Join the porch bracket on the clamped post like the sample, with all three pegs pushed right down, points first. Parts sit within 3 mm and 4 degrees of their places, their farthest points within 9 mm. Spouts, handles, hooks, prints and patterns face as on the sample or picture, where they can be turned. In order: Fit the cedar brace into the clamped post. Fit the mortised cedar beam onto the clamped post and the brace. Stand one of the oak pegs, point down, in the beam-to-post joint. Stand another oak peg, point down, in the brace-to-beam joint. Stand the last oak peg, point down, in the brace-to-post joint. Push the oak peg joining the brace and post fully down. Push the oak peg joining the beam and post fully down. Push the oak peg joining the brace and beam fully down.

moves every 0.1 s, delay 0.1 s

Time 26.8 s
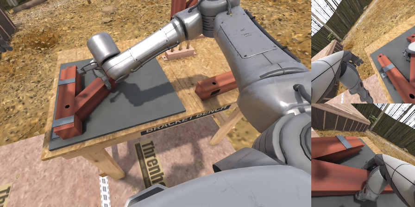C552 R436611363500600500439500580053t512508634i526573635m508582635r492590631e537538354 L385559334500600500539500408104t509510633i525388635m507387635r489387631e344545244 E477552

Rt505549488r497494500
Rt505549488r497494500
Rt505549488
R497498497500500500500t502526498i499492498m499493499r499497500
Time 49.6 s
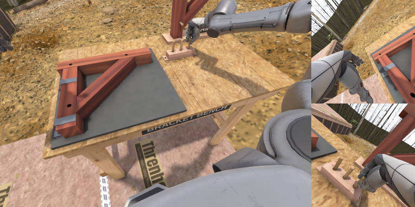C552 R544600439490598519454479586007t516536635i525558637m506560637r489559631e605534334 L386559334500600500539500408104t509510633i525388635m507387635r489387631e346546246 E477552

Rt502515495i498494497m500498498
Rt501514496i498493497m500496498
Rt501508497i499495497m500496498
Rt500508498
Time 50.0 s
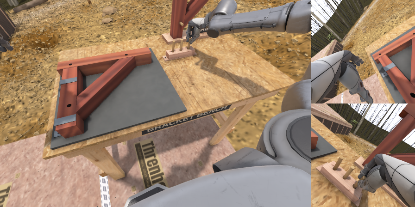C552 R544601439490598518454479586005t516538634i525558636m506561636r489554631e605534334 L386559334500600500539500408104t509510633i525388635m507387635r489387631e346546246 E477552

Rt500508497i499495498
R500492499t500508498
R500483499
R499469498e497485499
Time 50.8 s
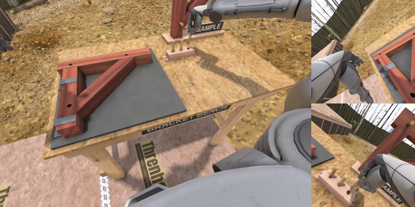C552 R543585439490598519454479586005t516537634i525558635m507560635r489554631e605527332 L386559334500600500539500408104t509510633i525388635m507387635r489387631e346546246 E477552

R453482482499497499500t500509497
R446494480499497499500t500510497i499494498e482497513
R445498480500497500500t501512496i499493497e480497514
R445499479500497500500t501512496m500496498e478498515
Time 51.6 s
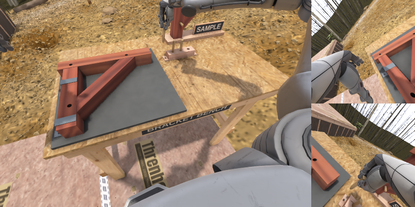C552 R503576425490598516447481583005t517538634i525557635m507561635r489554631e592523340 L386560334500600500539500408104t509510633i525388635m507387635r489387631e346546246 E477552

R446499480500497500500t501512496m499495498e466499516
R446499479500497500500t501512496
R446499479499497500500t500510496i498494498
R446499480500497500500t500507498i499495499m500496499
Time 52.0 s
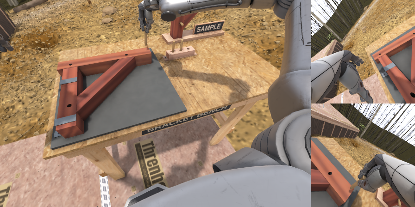C552 R481576417490598515444482581004t517538634i525558635m506561635r489554631e580523346 L386559334500600500539500408104t509510633i525388635m507387635r489387631e346546246 E477552

R446500480500497500500t500507498e457501513
R446500479500497500500t500508498i499495498e455499511
R447499479500497500500t500509497
R447499480500497500500t500509497
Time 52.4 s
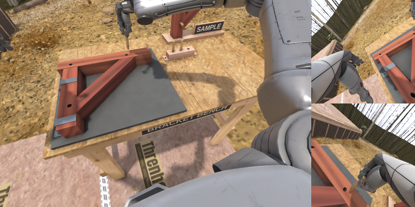C552 R458576409490599514440483578005t516537634i525557636m506560636r489554631e564523351 L386560334500600500539500408104t509510633i525388635m507387635r489387631e346546246 E477552

R447500480499497500500t500509497
R447500480499497500500t500508498e451501502
R447500480500497500500t500508498m500497498
R447499480500497500500t500509497
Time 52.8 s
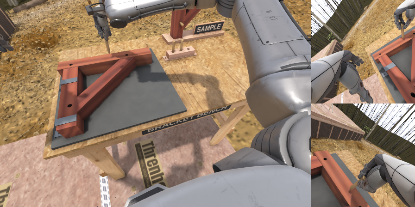C552 R436577401490599512437484576005t516537634i525557635m506560636r489554631e545524353 L386560334500600500539500408104t509510633i525388635m507387635r489387631e346546246 E477552

R447499479500497500500t500511497i499495498m500496498
R447500480500497500500t500512496i498494498e447503491
R448501480t500512496
R452504481500498501500t500512497
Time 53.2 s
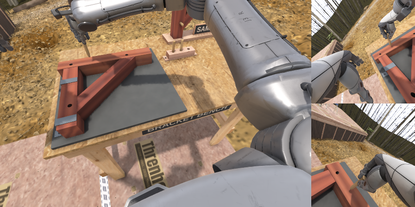C552 R414577393490599511434486573005t516538634i525558635m506560635r489554631e524525351 L386560334500600500539500408104t509510633i525388635m507387635r489387631e347546246 E477552

R458509483t500511497
R470510489501499501500t500511496i499493497
R483508493t500511496
R494503497t500511496m500495498
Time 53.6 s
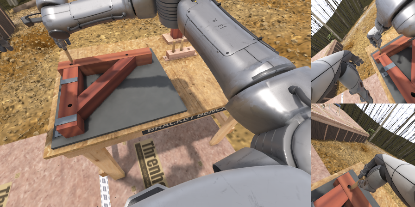C552 R396580387490599510432486572005t517538634i525558636m506560635r489554631e508528347 L386560334500600500539500408104t509510633i525388635m507387635r489387631e347546246 E477552

Rt499508498i499495499m500496499
R502499499t499508498m500496498
R502500499500500500500t499508498
Rt499508498
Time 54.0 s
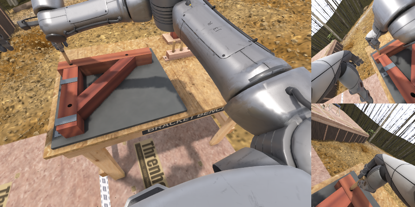C552 R394581386490599511432485572005t516538634i525558636m506560636r489554631e506530346 L386560334500600500539500408104t509510633i525388635m507387635r489387631e347546246 E477552

Rt499509497i499496498
Rt499509497m500497499
R502498499t499509497
Rt499508498
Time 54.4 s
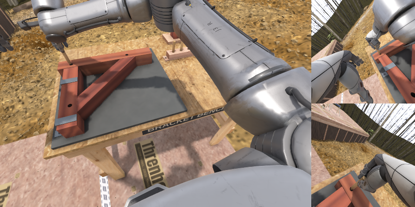C552 R394582386490599511432485572005t516537634i525557636m506560635r489554631e506530346 L386560334500600500539500408104t509510633i525388635m507387635r489387631e347546246 E477552

R504498500t499508497
R504498501t499508497
Rt499508497
Rt499508498
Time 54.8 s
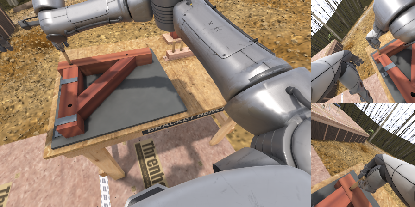C552 R395581387490599511432485572005t516537634i525558635m506560635r489554631e506529347 L386560334500600500539500408104t509510633i525388635m507387635r489387631e347546246 E477552

Rt499508498
Rt499508498
R501500501t499508498
R500501504t499508497
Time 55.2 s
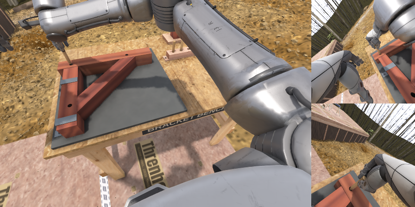C552 R395581387490599511432485572005t516537634i525558635m506560635r489554631e506529347 L386560334500600500539500408104t509510633i525388635m507387635r489387631e347546246 E477552

R500503504t499508497
R501503502t499508497
R502504499t499508498e496502499
R502504498t499508498
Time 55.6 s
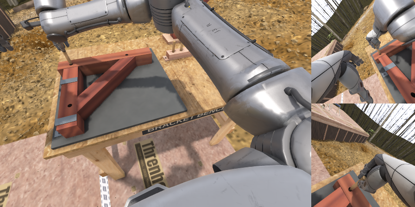C552 R394583388490599511432485572005t516537634i525558635m506560635r489554631e505531346 L386560334500600500539500408104t509510633i525388635m507387635r489387631e347546246 E477552

R502504499t499508498
R501504499t499508498
R501503499t499508498
Rt499508498
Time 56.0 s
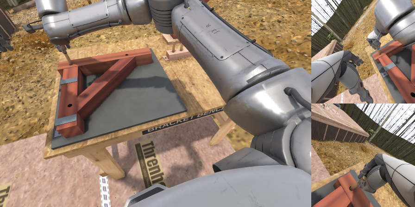C552 R394585388490599511432485572005t516537634i525558635m506560635r489554631e505531346 L386560334500600500539500408104t509510633i525388635m507387635r489387631e347546246 E477552

Rt499509497i499495498m500496498
Rt499511497i499494498
Rt499509497i499495498
R502499499t500503499i499498499m500499499
R502498499t500499500i500501500m500501500
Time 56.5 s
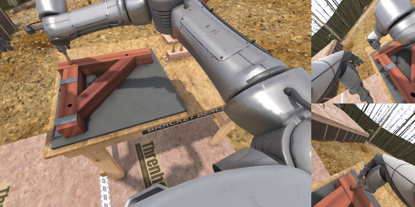C552 R394585388490599511432485572005t516538634i525557635m506560635r489554631e505531347 L386560334500600500539500408104t509510633i525388635m507387635r489387631e347546246 E477552

Rt500499500r500501500
Rt500499500i500501500m500501500r500502500
Rt500499500i500501500m500501500r500502500
R501497499t500497500i500503500m500503500r500503500
R501492500t499494500i500509500m500508500r500508500
R502485499t499491500i500514500m500511500r500514500
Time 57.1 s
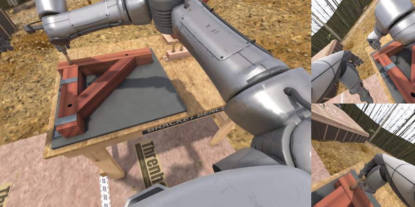C552 R394585388490599511432485572010t516535634i525560636m506563635r489556631e505531346 L386560334500600500539500408104t509510633i525388635m507387635r489387631e347546246 E477552

R503474499t498490500i500514500m500511500r500517500
R505465500m500508500r500513500
R516469504500501500500m500504500r500508500e510483500
R530480509500502500500t500500501e523486506
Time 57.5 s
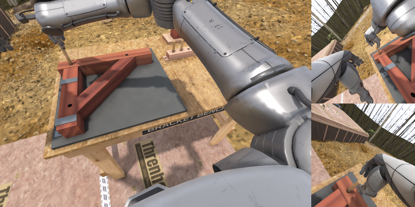C552 R395576388490599511432485572035t514524634i525576635m506576635r489574631e506527346 L386560334500600500539500408104t509510633i525388635m507387635r489387631e347546246 E477552

R544493514500503500500t500501500e536494512
R552500517500503500500e544499514
R555504518500503500500e546502513
R555505518500503500500e547502510
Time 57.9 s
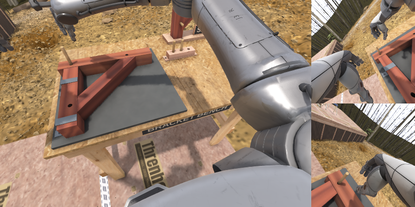C552 R410571393490599512435484574036t514524634i525577636m506577635r489577631e520522350 L386560334500600500539500408104t509510633i525388635m507387635r489387631e347546246 E477552

R555505518500503500500e546501507
R555505518500503500500
R555506518500503500500
R555505518501503500500
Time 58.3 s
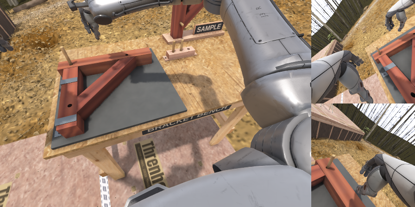C552 R432573401490599513438484577036t514525634i525577636m506577635r489577631e541522353 L386560334500600500539500408104t509510633i525388635m507387635r489387631e347546246 E477552

R556505518500503500500e543503498
R555504518500503500500e543501495
R555505517500503500500e540502494
R554505517500503500500e538504493
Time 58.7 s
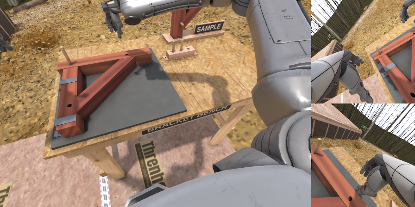C552 R454575409490598514441482579036t514525634i525577636m506577635r489577631e559523352 L386559334500600500539500408104t509510633i525388635m507387635r489387631e346546245 E477552

R554505518500503500500e537503491
R555505518501503500500
R554504517501503501500
R554504517500503500500
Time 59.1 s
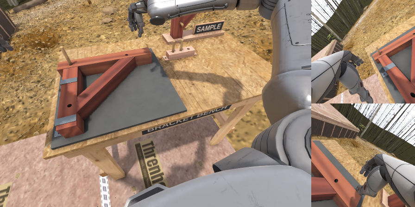C552 R476578416490598516445481581036t514525634i525577636m506577635r489577631e576525348 L386560334500600500539500408104t509510633i525388635m507387635r489387631e346546245 E477552

R554504518500503500500
R554505518501503500500e526501487
R554504518501504500500e524500487
R554504517e522500487
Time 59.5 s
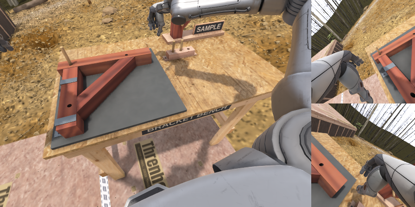C552 R498580424490598517448480583036t514525634i525577636m506577635r489577631e589526342 L386559334500600500539500408104t509510633i525388635m507387635r489387631e346546246 E477552

R553506517500503501500e520503488
R552510517501503501500e517505490
R546516515501503500500
R539522512
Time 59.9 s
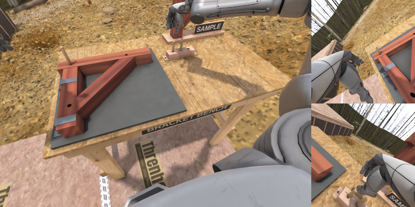C552 R520583431490598518452480585036t514525634i525577636m506577635r489577631e599526336 L386559334500600500539500408104t509510633i525388635m507387635r489387631e346546246 E477552

R527522507
R516516504
R507507501
hold
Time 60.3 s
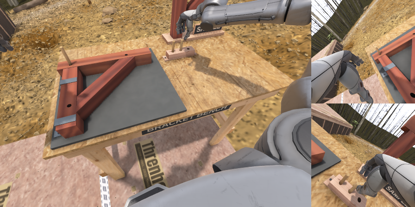C552 R532592435490598518453479586036t514525634i525577636m506577635r489577631e602530335 L386559334500600500539500408104t509510633i525388635m507387635r489387631e346546246 E477552

hold
hold
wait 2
R499499498
R497500498
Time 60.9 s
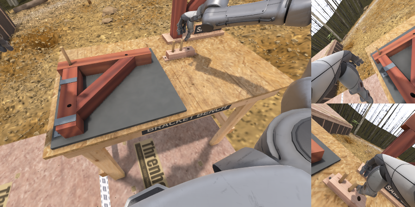C552 R533592436490598518453479586036t514525634i525577636m506577635r489577631e602530335 L386559334500600500539500408104t509510633i525388635m507387635r489387631e346546246 E477552

hold
hold
hold
R500501498t500503500i500496500m500497500r500497500
R500505498t501505500i500495500m500495500r500495500
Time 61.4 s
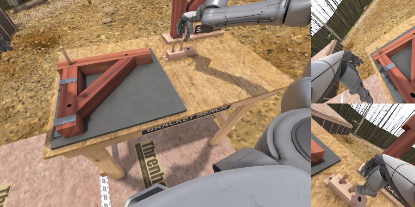C552 R532592435490598518453479586036t514525634i525577636m506577635r489577631e602530335 L386559334500600500539500408104t509510633i525388635m507387635r489387631e346546246 E477552

R500509498i500495500m500495500r500495500
R500511498t501504500i500494500m500495500r500495500
R500511498t501503500i500494500m500495500r500495500
R500511498t501503500i500494500m500495500r500495500
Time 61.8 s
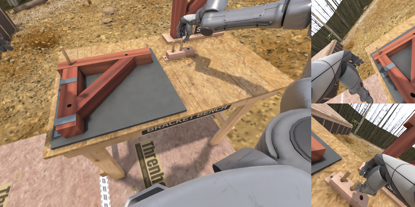C552 R532596435490598518453479586025t515530634i525570636m506571635r489571631e602532335 L386559334500600500539500408104t509510633i525388635m507387635r489387631e346546246 E477552

R500510499t501503500i500494500m500495500r500495500
R500507499t501503500i500494500m500495500r500495500
Rt501504500i500494500m500495500r500495500
R500500498t501504500i500494500m500495500r500495500
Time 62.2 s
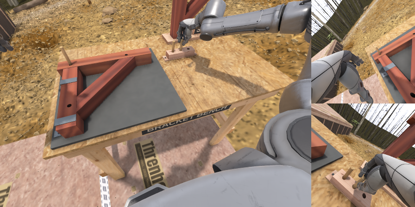C552 R532600435490598518453479586014t516533634i525563636m506565635r489565631e602534336 L386559334500600500539500408104t509510633i525388635m507387635r489387631e346546246 E477552

Rt501504501i500494500m500495500r500495500
Rt500499500m500495500r500495500
Rt500502499m500499499r500494500
Rt501508498i498496498m500499499r500494500
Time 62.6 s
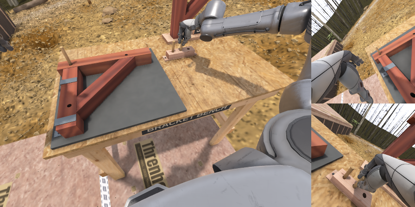C552 R532600435490598518453479586007t516535635i526557636m506560636r489559631e602535336 L386559334500600500539500408104t509510633i525388635m507387635r489387631e346546246 E477552

Rt502515496i498494497m500499498
Rt502515496i498493497m500497499
Rt501511496i499493497
Rt500508498i499494498
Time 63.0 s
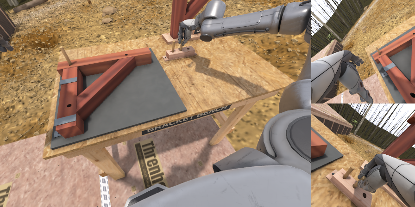C552 R532601435490598518453479586005t516538634i525557636m506560635r489553632e602535336 L386559334500600500539500408104t509510633i525388635m507387635r489387631e346546246 E477552

R500498499t500507498
R500493499t500508498m500497498
R500485498t501509497
R499472498e497485499
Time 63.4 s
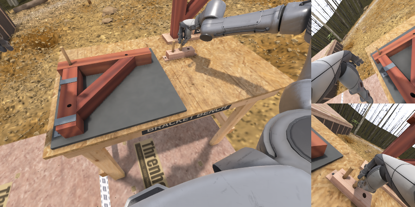C552 R532600435490598518453479586005t516537634i526556636m507560636r489553631e602534336 L386559334500600500539500408104t509510633i525388635m507387635r489387631e346546246 E477552

R498461498e496480498
R494453497t501510497e495479498
R487453493t501510497
R472463488499500500500t501510497i498494497
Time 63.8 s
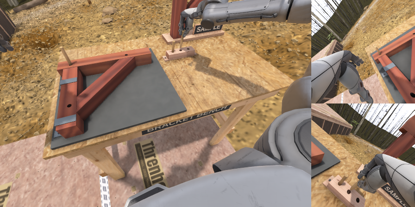C552 R532586435490598518453479586005t516537634i526557636m507560635r489553631e602527334 L386560334500600500539500408104t509510633i525388635m507387635r489387631e346546246 E477552

R459478483499500499500t501510497
R451490481499500499500t501510497m500496499
R449497480499500499500t501512497i498493498e476497515
R450500480498500499500t501512496
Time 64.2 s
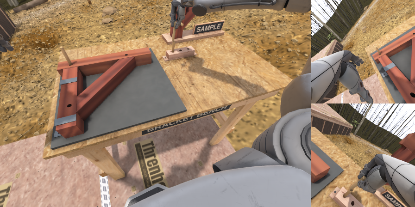C552 R517576429491598517453480586005t516537634i525557635m507560635r489553631e598524336 L386559335500600500539500408104t509510633i525388635m507387635r489387631e346546246 E477552

R450500479t501512496i498492497m499496498
R449500479t500512497
R449501479499500500500t500511497
R449501480t500512496m500496498e465499516
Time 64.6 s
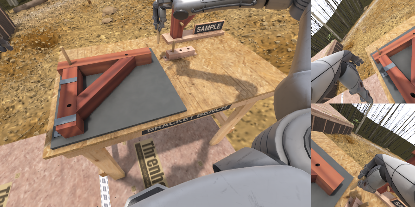C552 R496576422492598516453482587004t516537634i525557636m506560635r489553631e588523342 L386559334500600500539500408104t509510633i525388635m507387635r489387631e346545246 E477552

R450500480499499500500t500512496
R450500480499499499500t500512496
R451502480t500510497i499493498
R455506481499500500500t500510497e462502511
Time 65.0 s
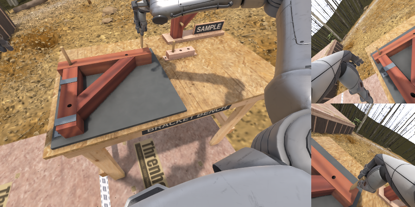C552 R476577414493599514453484587004t516537634i525557636m506560635r489553631e574523348 L386560334500600500539500408104t509510633i525388635m507387635r489387631e346546246 E477552

R462510483t500510497
R473509488t500512496i498493497
R484507493t500512496
R494503497t500512496
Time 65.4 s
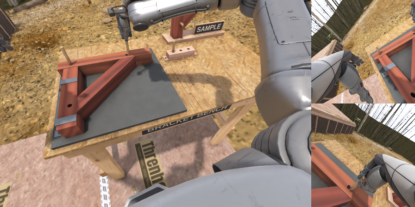C552 R459580407493599513453486587004t516537634i525556636m506560635r489553631e561524352 L386560334500600500539500408104t509510633i525388635m507387635r489387631e347546246 E477552

R499501498t500512496
Rt500511496
Rt499511496
Rt499511496
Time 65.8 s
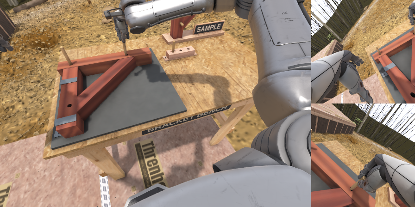C552 R457582407493599513453485587004t516538634i525557636m506560635r489553631e560525352 L386559334500600500539500408104t509510633i525388635m507387635r489387631e346546246 E477552

Rt499512496
Rt499512496
Rt499512496
R502499499t499512496
R503499500t499512496
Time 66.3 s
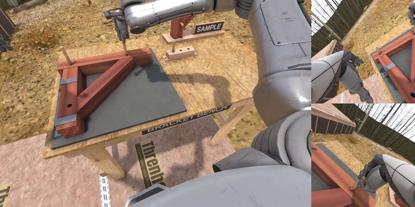C552 R457582407493599513453485587004t516537634i525557636m506560635r489553631e560525352 L386560334500600500539500408104t509510633i525388635m507387635r489387631e346546246 E477552

Rt499511496
Rt499511496
Rt499511496
Rt499512497
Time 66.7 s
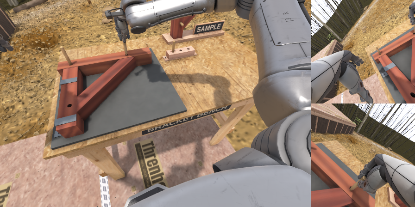C552 R458582407493599513453485587004t516537633i525557636m506560635r489553631e560525352 L386560334500600500539500408104t509510633i525388635m507387635r489387631e346546246 E477552

R500499500t499512497
R500500502t499512497
R500500503t498512496
R500500503t498512496
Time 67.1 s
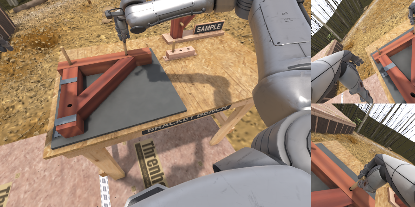C552 R458582408493599513453485587004t516537634i525557636m506560635r489553631e560525353 L386560334500600500539500408104t509510633i525388635m507387635r489387631e346546246 E477552

R500500502t498512496
R500502501t498511496
R501504500t498511496
R501505499t498511496
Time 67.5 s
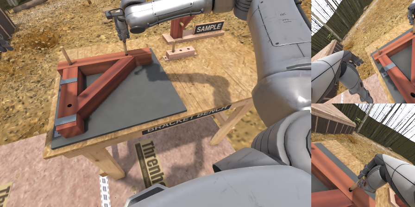C552 R457583409493599513453485587004t516537634i525557636m506560635r489553631e559526353 L386560334500600500539500408104t509510633i525388635m507387635r489387631e346546246 E477552

R501505499t498512496
R501504499t498511497
R501503499t498511497
Rt498511497
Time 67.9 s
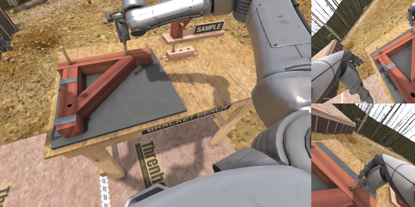C552 R458585409493599513453485587004t516537634i525557636m506560635r489553631e559527353 L386560334500600500539500408104t509510633i525388635m507387635r489387631e346546246 E477552

Rt498511496
Rt498512496
Rt498511496
Rt499506499i499497499m500498500
R501499499t500500501i500499500m500499500
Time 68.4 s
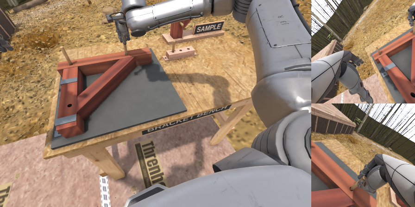C552 R457585409493599513453485587004t516537634i525557636m506560635r489553631e559528353 L386560334500600500539500408104t509510633i525388635m507387635r489387631e346546246 E477552

Rt500499500i500501500m500501500r500501500
hold
Rt500499499i500501499m500501499r500502500
Ri500501500m500502500r500502500
